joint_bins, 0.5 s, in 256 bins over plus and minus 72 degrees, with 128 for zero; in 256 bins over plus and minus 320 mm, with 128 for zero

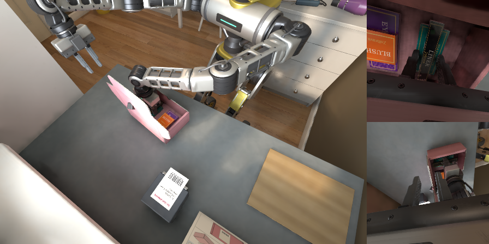R joints 104 19 -74 28 -84 111 -78, 586 -221 1021, -5 28 -96, -100 -6 4, 29. L joints 89 -9 -100 52 -85 82 -117, 498 -83 791, 0 0 -100, 5 -100 0, 34. Torso joints 291. Base. Camera 695 360 1459, -32 -38 -87, -70 71 -5

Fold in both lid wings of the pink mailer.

127 129 128 131 128 128 130 68 135 130 132 131 132 135 129 79 128 128 128 128
